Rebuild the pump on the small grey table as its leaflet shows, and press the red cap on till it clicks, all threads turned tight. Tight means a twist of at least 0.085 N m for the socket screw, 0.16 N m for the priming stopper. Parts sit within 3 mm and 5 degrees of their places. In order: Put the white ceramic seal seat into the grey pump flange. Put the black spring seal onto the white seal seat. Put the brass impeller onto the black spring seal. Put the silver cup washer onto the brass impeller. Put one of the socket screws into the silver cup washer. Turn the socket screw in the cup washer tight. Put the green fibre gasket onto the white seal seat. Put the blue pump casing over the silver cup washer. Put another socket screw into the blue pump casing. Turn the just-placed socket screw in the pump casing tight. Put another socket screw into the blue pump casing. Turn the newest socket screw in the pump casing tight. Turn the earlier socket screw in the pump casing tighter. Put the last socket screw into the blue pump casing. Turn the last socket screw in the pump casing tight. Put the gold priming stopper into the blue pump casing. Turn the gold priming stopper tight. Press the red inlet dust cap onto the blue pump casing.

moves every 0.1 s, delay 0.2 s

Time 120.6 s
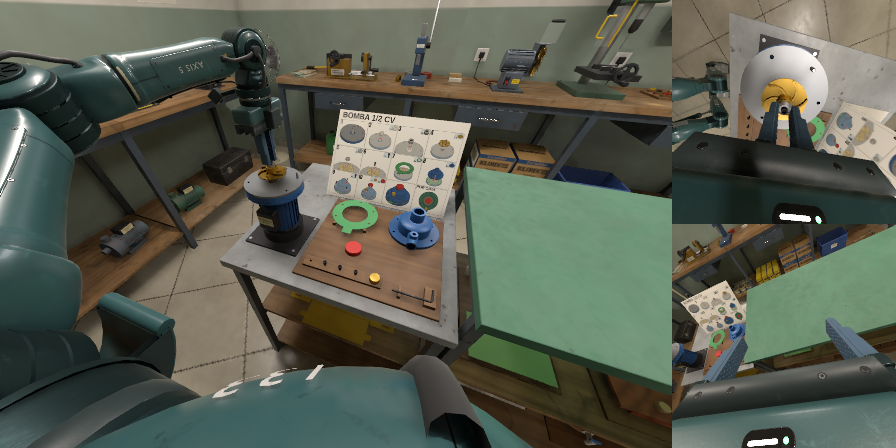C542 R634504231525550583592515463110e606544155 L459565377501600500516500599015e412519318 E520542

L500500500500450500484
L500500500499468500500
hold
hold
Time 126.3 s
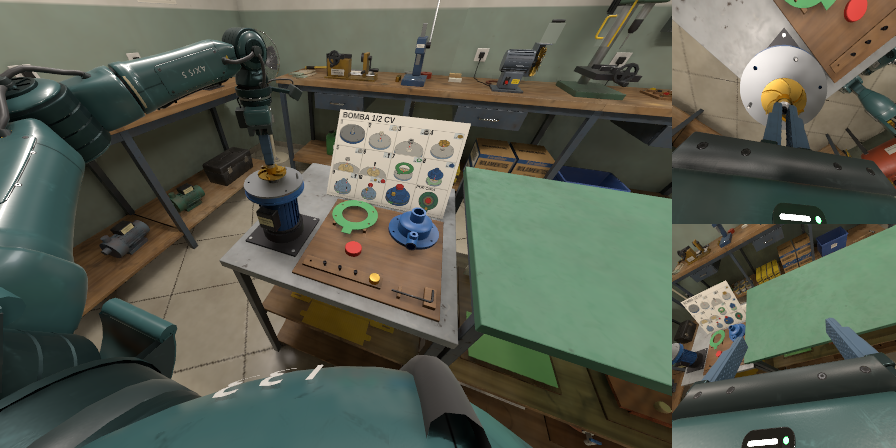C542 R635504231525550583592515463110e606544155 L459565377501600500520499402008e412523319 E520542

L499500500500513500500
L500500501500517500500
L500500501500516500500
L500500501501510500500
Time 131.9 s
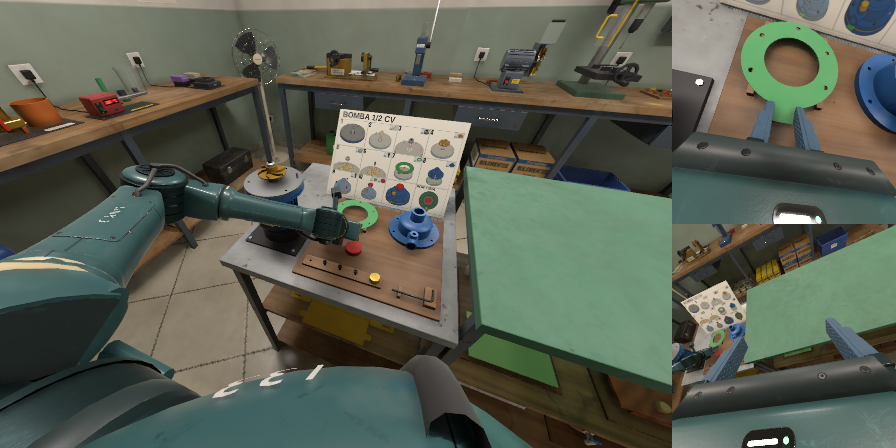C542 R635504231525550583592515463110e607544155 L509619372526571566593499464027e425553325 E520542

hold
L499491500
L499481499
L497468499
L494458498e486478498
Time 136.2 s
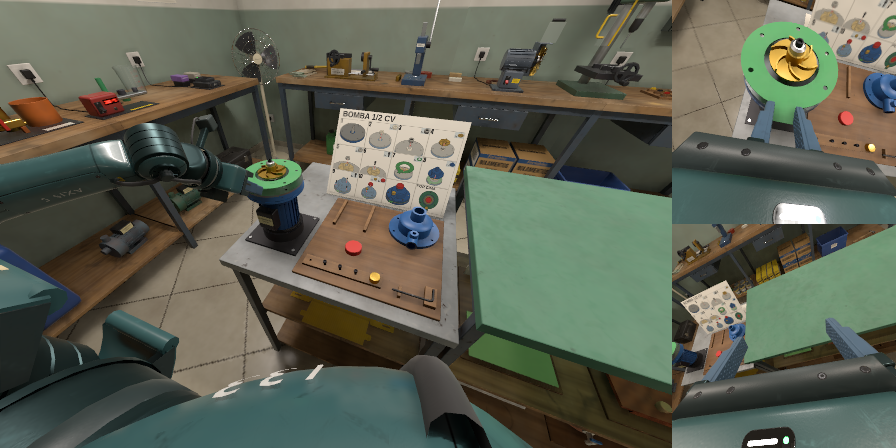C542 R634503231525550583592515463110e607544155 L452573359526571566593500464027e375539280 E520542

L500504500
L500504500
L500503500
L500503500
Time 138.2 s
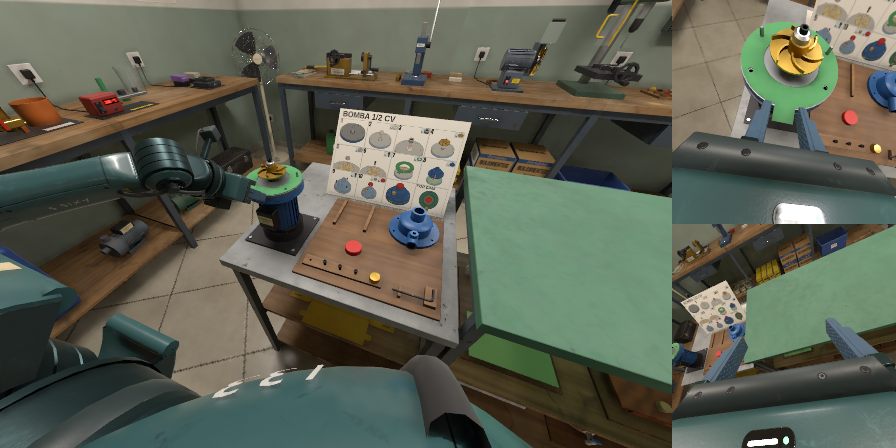C542 R635503231525550583592515463110e607544155 L452577359526570566593500464040e375539280 E520542

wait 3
L503492498499500500500
L509484496499501500500
L524481498500503500500
L539483501501504500503
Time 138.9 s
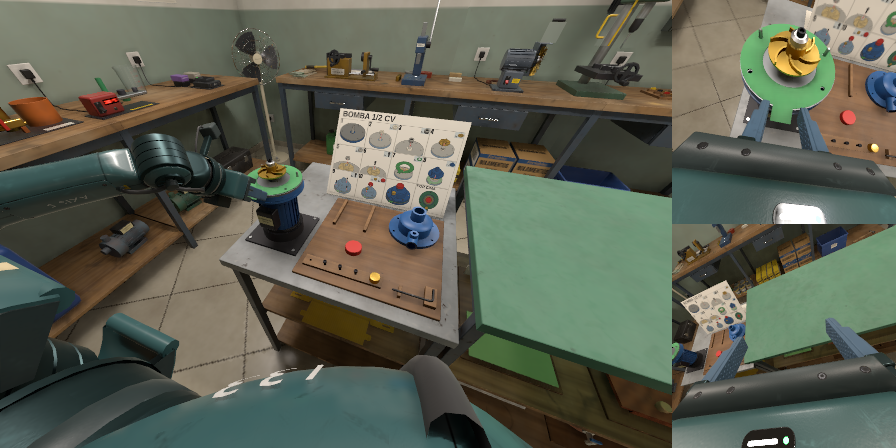C542 R634503231525550583592515463110e607544155 L454574358526571566593500463040e376539281 E520542

L551488505501506500500
L557494507502507499500
L559499508502508499500e534492544
L558502509502509499505e538492540
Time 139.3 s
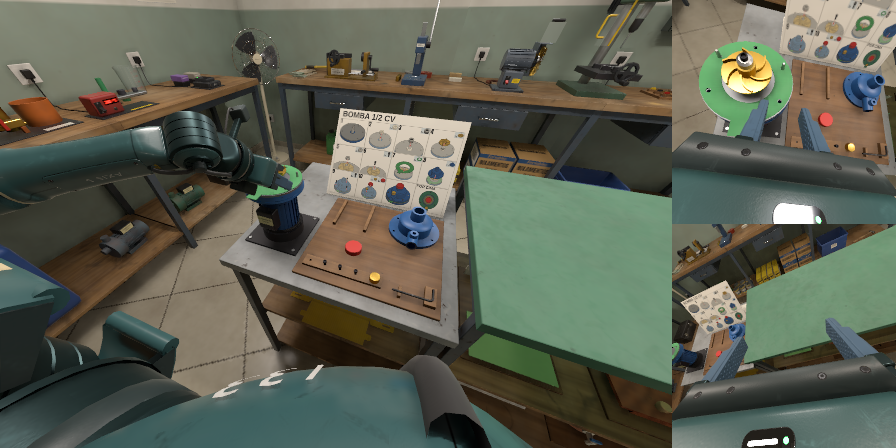C542 R634503231525550583592515463110e607544155 L475568359532569564589500455043e386536299 E520542

L559504509502510499500
L559507509502510498503
L559509510502510498500
L558512510502510498503
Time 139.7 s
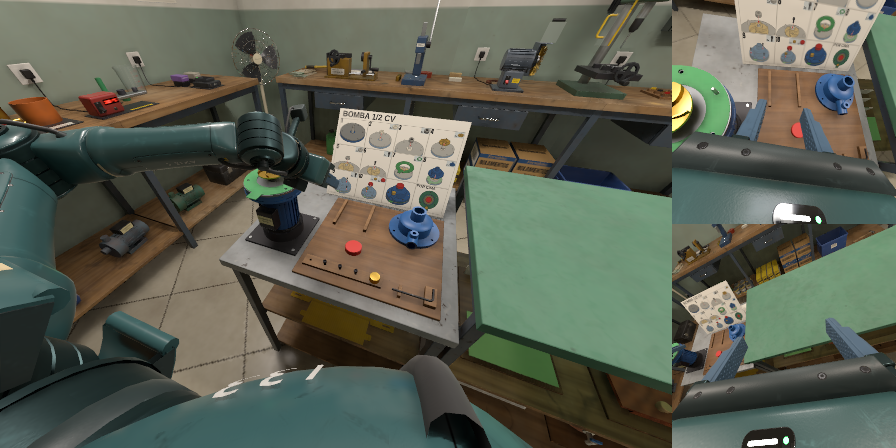C542 R634503231525550583592515463110e607544155 L498570363541568561583500445051e399534312 E520542

L558514509502510498500e542504521
L557516509502510498500
L556518509502510498500
L554521509501509498500
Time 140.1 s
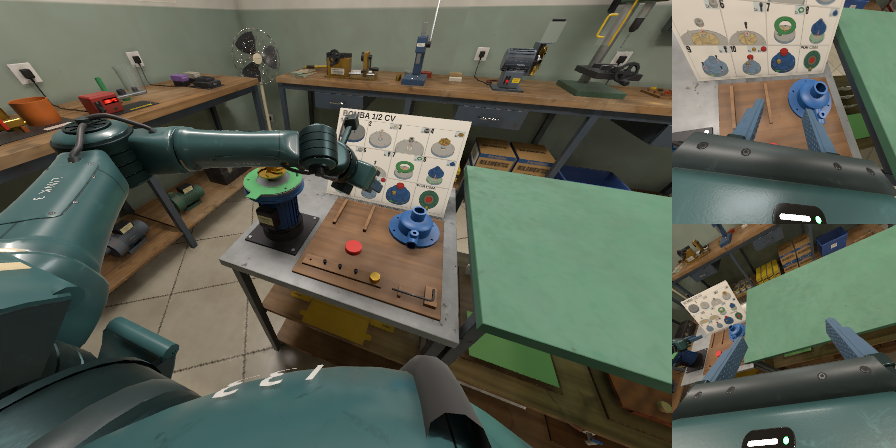C542 R634503231525550583592515463110e607543155 L524575367551565556574499433054e418535324 E520542

L551524509502508499500
L548526509502508499500e542515504
L539526507501506498500e537512502
L529523505501504498500e529512500
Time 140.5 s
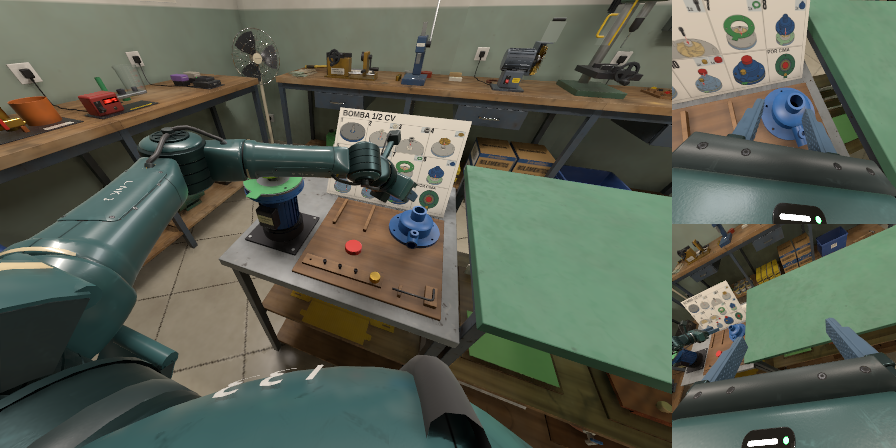C542 R635504231525550583592515463110e607544155 L550587371560563549563499423054e443543330 E520542

L518518504
L509509503
L503506501500500500500
hold
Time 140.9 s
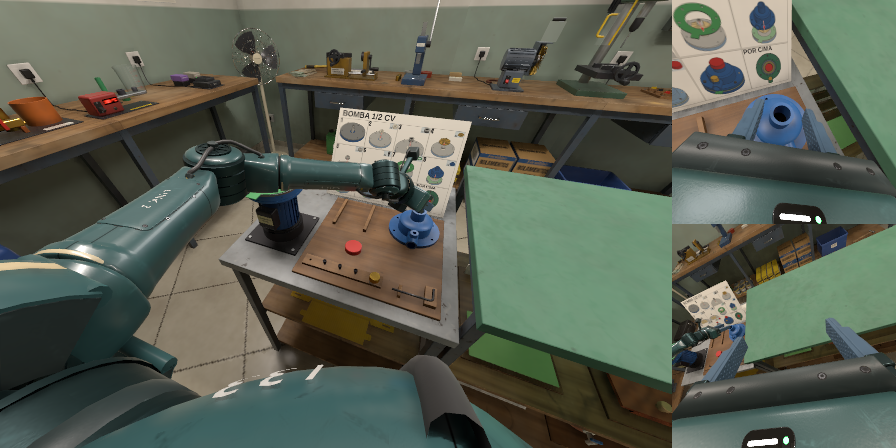C542 R635503231525550583592515463110e607543155 L560594372563562547560499420054e452547329 E520542

L500500500
hold
L500501500
L502506502
L504513503
L504518503501500500500
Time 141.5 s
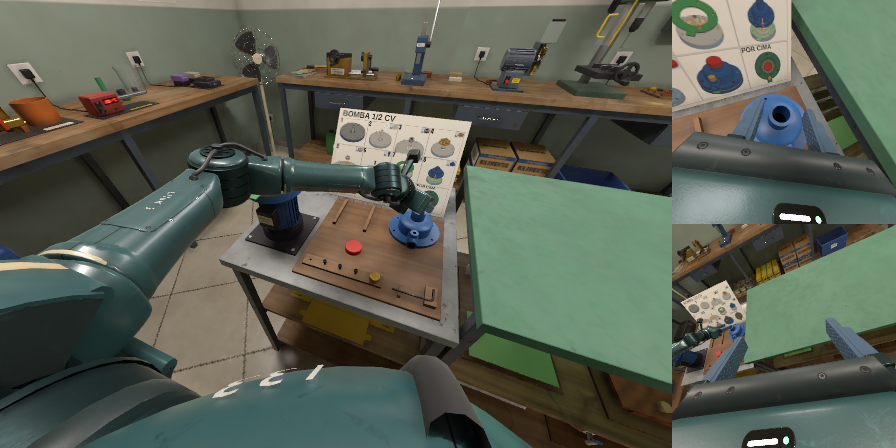C542 R634503231525550583592515463110e607543155 L560595372563562547560499420054e452547329 E520542

L503520503
L502516502
L501512500
hold
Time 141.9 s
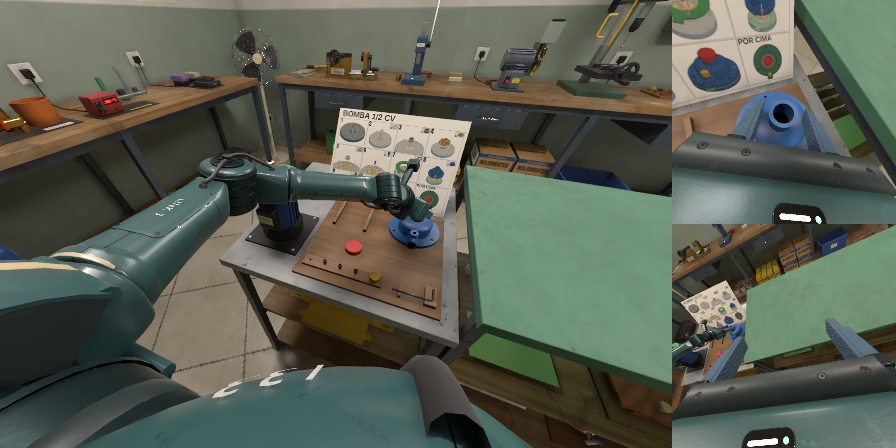C542 R634503231525550583592515463110e607543155 L562603374563562547560499420054e456553328 E520542

L499502500500500500460
L500500500500500500460
L500500500500500500460
L500500500500500500460
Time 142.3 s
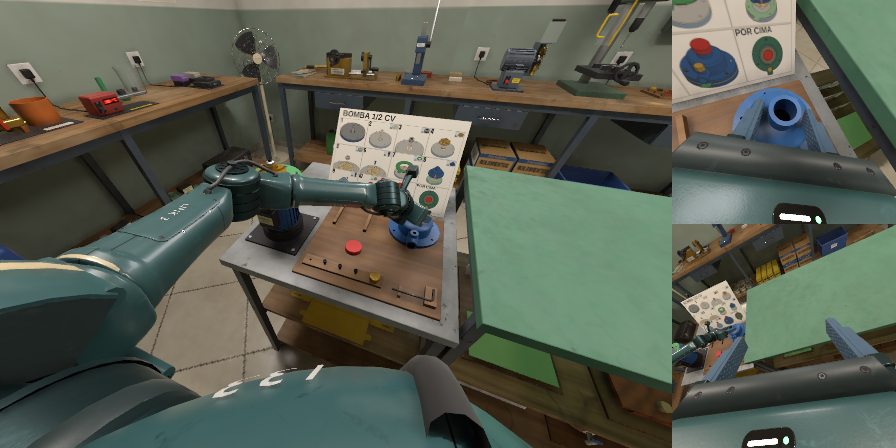C542 R635503231525550583592515463110e607543155 L562605373563562547560499420047e456554328 E520542

L500500500500500500490
L500500500500500500490
L500500500500500500490
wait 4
L497490500
L493478499
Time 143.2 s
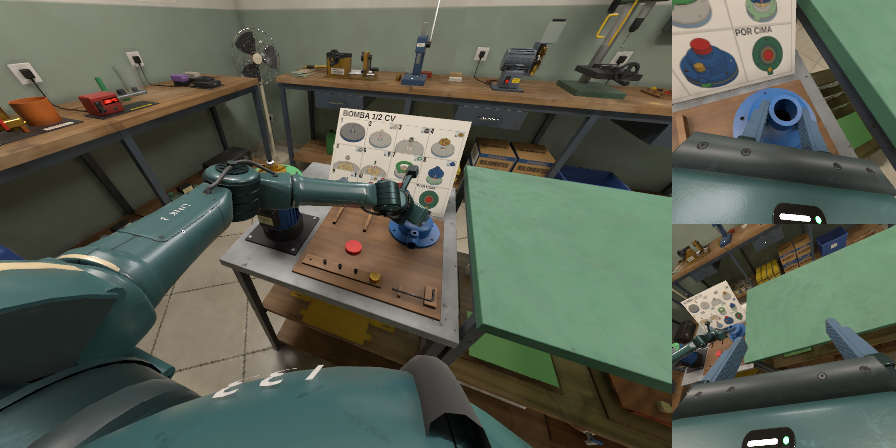C542 R634503231525550583592515463110e607543155 L562605373563562547560499420040e456554328 E520542

L485463499e479477504
L475456497e470474504
L466453497e462473502
L461455495e458474499
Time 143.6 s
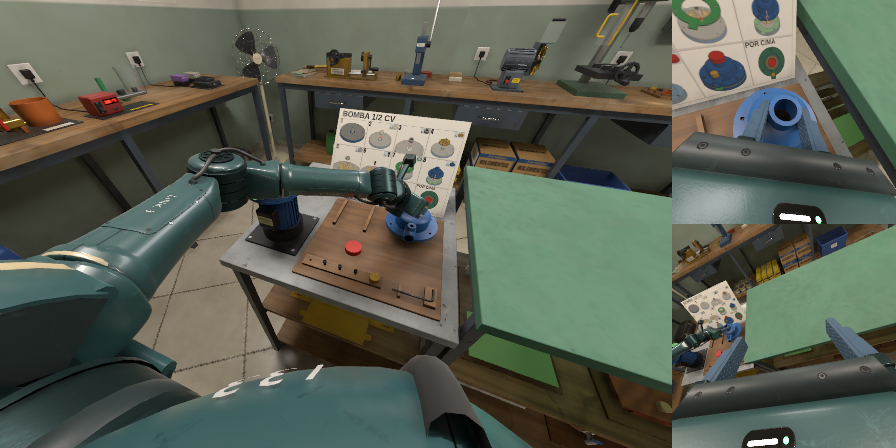C542 R635504231525550583592515463110e607544155 L555593373563562547560499420040e447546329 E520542

L457454495
L455457495
L454459496
L453461495
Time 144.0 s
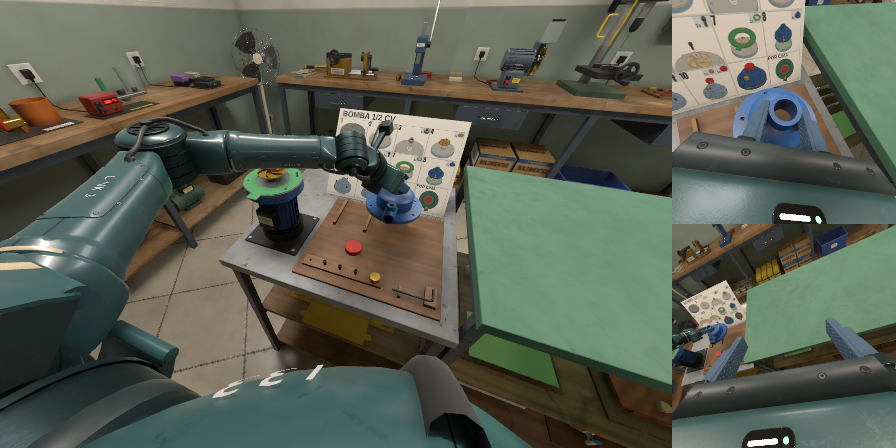C542 R634503231525550583592515463110e607544155 L536574371563562547560500420040e428536327 E520542

L451461495
L451463495500500499500e457489477
L449464495e459490474
L448466494e461495472
